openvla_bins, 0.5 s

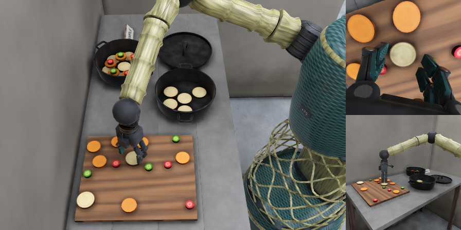R -147 135 1343, 1 63 77, 85 41 -34, 68. Base. Camera 1993, 0 -63 -78

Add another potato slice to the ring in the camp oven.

128 137 140 128 128 128 161 128 128 128
